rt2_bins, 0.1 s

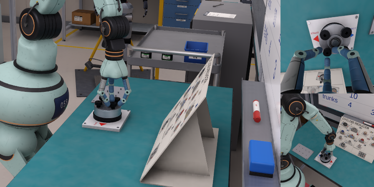R 300 -177 85, 1 0 -100, 59 81 1, 31, tips 0 -23 147, 20 12 147, -20 12 147. Base. Camera 662 -1606 656, -17 92 -34, 98 20 5

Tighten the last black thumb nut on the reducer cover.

0 128 128 128 128 128 174 199 128 128 128 128 128 128 128 128 128 128 128 128
